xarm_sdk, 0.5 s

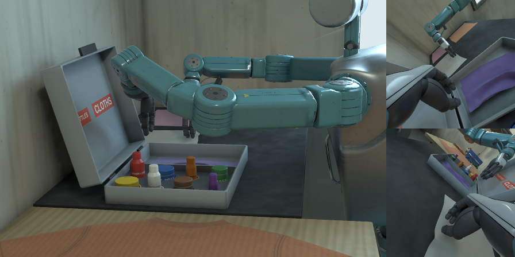R 662 -77 28, 0 -1 -100, -18 98 -1, 16, tips 15 31 125, 21 63 126, 4 62 126. L 644 244 123, 0 0 -100, -31 95 0, 22, tips 15 -28 124, 21 -65 125, 4 -66 125. Base. Camera -146 1637 540, 41 -88 -25, -91 -42 -3
right.set_servo_cartesian([662.4, -76.9, 27.7, -179.7, -0.1, -169.7])
right.set_gripper_position(143)
right.move_thumb(14.7, 31.3, 124.5)
right.move_index(21.1, 63.3, 125.8)
right.move_middle(4.3, 61.7, 125.5)
left.set_servo_cartesian([643.8, 243.9, 123.1, -180.0, -0.3, -162.1])
left.set_gripper_position(195)
left.move_thumb(15.4, -28.5, 124.4)
left.move_index(21.0, -65.3, 125.4)
left.move_middle(4.1, -65.8, 125.1)
base.move(0.0, 0.0, 0.0)

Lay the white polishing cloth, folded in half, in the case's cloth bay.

right.set_servo_cartesian([664.3, -81.8, 31.8, -179.7, -0.1, -169.7])
right.set_gripper_position(457)
right.move_thumb(14.6, 13.5, 124.5)
right.move_index(21.2, 80.1, 125.8)
right.move_middle(4.2, 80.5, 125.6)
left.set_servo_cartesian([643.9, 243.9, 123.0, -180.0, -0.3, -162.1])
left.set_gripper_position(202)
left.move_thumb(15.1, -28.2, 124.3)
left.move_index(21.2, -65.2, 125.1)
left.move_middle(4.2, -65.2, 125.0)
base.move(0.0, 0.1, 0.0)
